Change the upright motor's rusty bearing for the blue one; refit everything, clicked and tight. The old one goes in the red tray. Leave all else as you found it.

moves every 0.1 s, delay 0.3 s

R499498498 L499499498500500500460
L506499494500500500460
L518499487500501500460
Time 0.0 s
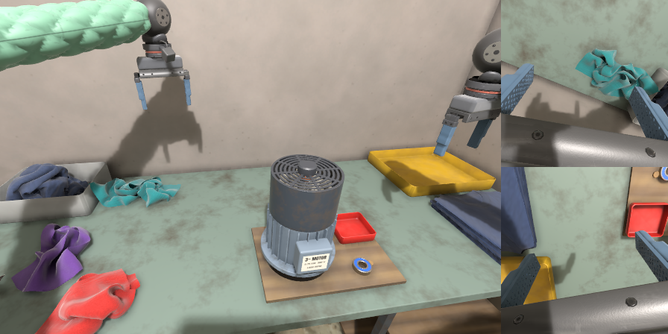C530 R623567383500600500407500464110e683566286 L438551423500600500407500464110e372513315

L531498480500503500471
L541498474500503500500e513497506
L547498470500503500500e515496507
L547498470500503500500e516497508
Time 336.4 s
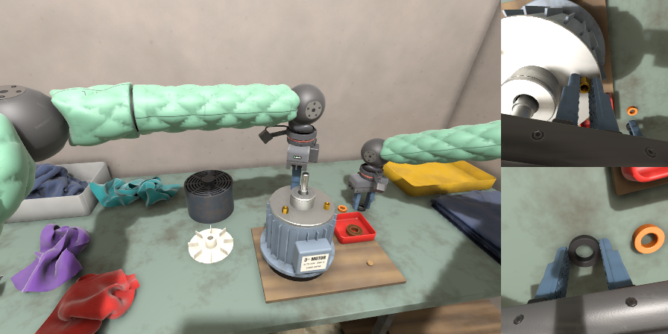C530 R595641418500600500401500486035e661529324 L527593381500600500544500590012e409533335

L500499498500556500500e505512503
L500499498500556500500
L500499498500556500500
L500499498500556500500e505514503
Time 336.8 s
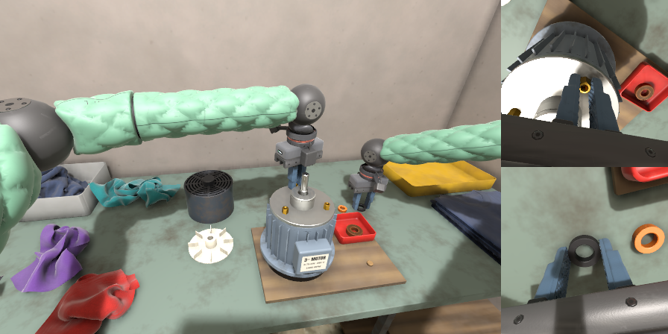C530 R595641418500600500401500486035e661529324 L527593381500600500596500528012e409538336

L500499498500556500500
L500499498500552500510e507510503
L500499498500532500509
L500499498500512500500
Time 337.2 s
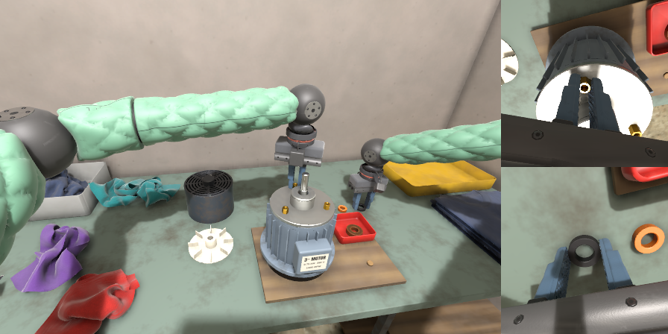C530 R595641418500600500401500486035e661529324 L527593381500600500586500450012e408542336

L499498499500502500500
L499498499
hold
hold
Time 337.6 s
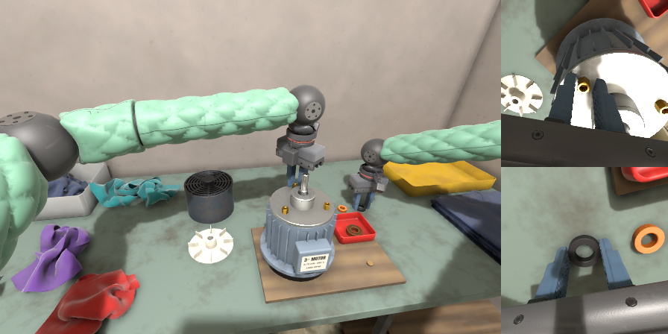C530 R595641418500600500401500486035e661529325 L527593381500600500568500427021e408543337

L499498499500477500500
L499498499500454500500e506497501
L500498498500444500500
L500498498500445500500e507496501
L499499498500444500500
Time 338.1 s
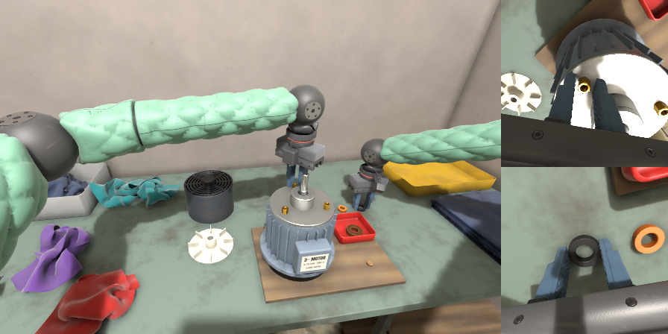C530 R595641418500600500401500486035e661529325 L527593381500600500583500444021e408542337

L499499499500444500500e505494500
L499499499500444500500
L500497499500444500500e508494501
L500498498500445500500
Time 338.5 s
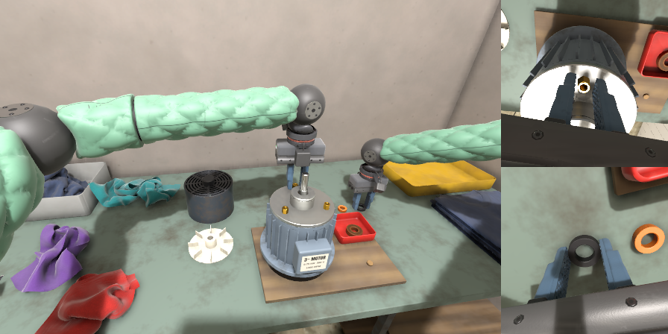C530 R595641418500600500401500486035e661529325 L527593381500600500598500522021e408538336

L499498498500444500500e506493500
L499499498500444500500
L499498499500445500500e507492500
L499499499500445500500
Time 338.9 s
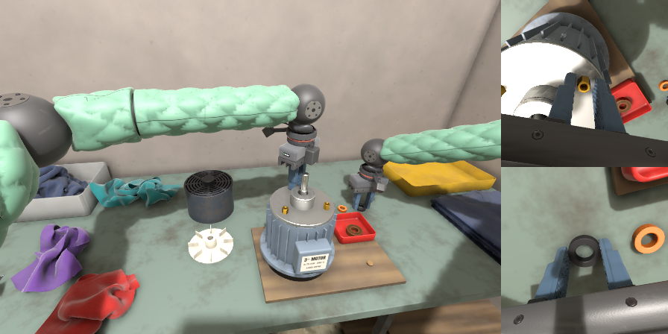C530 R595641418500600500401500486035e661529325 L527593381500600500549500587021e409534335

L499498499500445500500e508492500
L500498498500444500500
L500498498500444500500e510490500
L499498499500443500500
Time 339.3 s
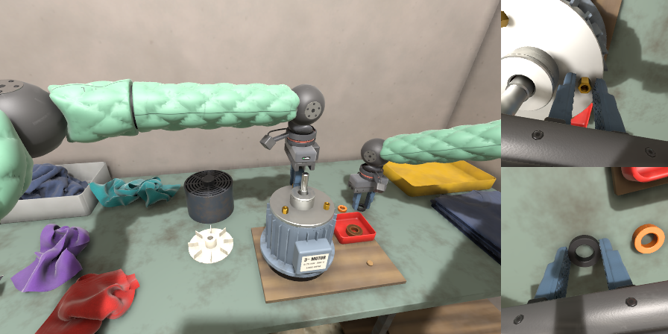C530 R595641418500600500401500486035e661529325 L527593381500600500470500595021e409529334

L499497499501443500500e509489499
L499499498500445500500
L499498498500445500500e510489499
L499499499500443500500
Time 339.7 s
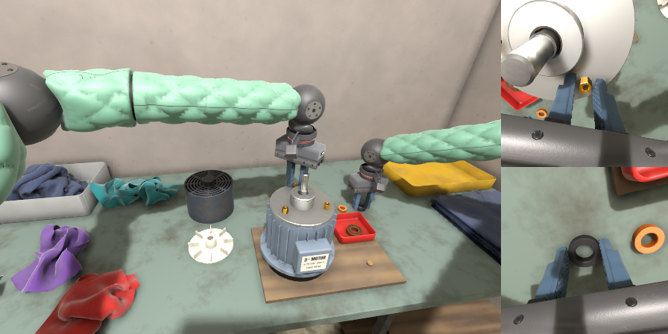C530 R595641418500600500401500486035e661529325 L527593381500600500409500542021e410522333

L500498499501444500500e512486498
L500498498500444500500e512485497
L499497498500446500500
L499499499500450499500e512488498
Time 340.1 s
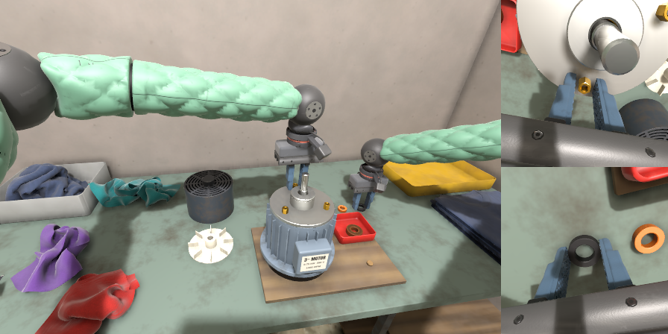C530 R595641418500600500401500486035e661529325 L527593381500600500407500463021e413515331

L499499499501458500500
L499498499501476500500
L500498498500491500500
hold
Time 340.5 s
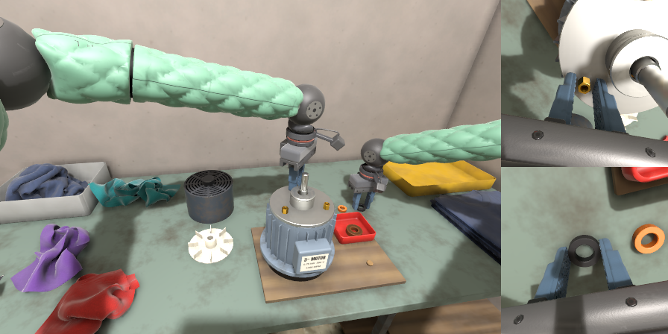C530 R595641418500600500401500486035e661529325 L527593382500600500458500409021e415507329

L499499498500500500479
hold
L500498499
hold
